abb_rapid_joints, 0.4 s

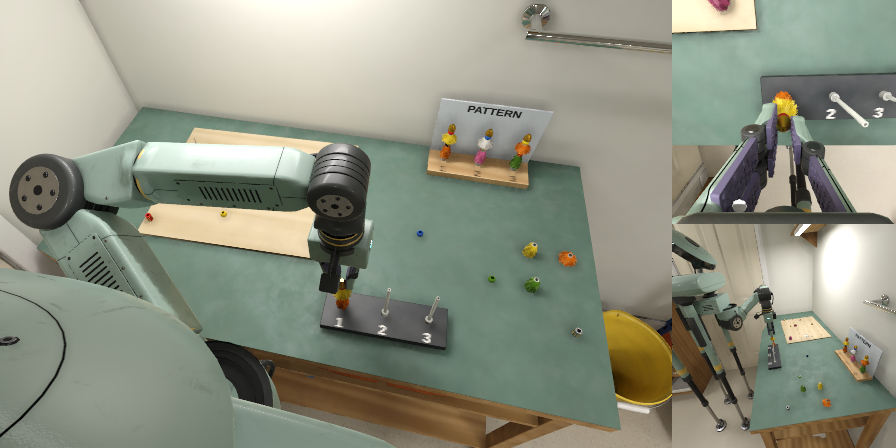R joints -59 106 62 140 59 95 94, 483 -77 131, 1 0 -100, 0 -100 0, 13. Torso joints 575. Base. Camera 178 -151 738, 56 15 -82, 22 -97 -2
MoveAbsJ [-59.1,106.0,61.8,139.9,58.6,94.6,93.7], vmax, fine, tool0;
g_MoveTo 12.7;
Set_torso [574.6];
Set_base [0.0,0.0,0.0];

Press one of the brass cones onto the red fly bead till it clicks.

MoveAbsJ [-59.1,106.2,60.9,139.4,57.6,95.2,93.8], vmax, fine, tool0;
g_MoveTo 0.0;
Set_base [0.1,0.0,0.0];
